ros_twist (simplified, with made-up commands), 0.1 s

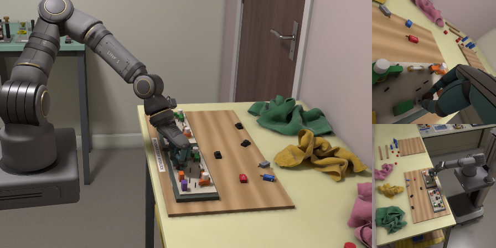R 430 -76 47, 0 0 -100, 52 -86 0, 4, tips 13 28 104, 13 52 105, 6 38 53. Base. Camera 169 -1134 676, 23 88 -43, 97 -23 4

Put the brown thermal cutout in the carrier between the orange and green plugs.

twist: {linear: {x: -0.003, y: -0.003, z: -0.011}, angular: {x: 0.00, y: 0.00, z: 0.00}}
gripper: {position: 0.000}
thumb: {thumb_x: 0.000, thumb_y: 0.000, thumb_z: 0.000}
index: {index_x: 0.000, index_y: 0.000, index_z: 0.000}
middle: {middle_x: 0.000, middle_y: 0.000, middle_z: 0.000}
cmd_vel: {linear: {x: 0.000, y: 0.000}, angular: {z: 0.00}}
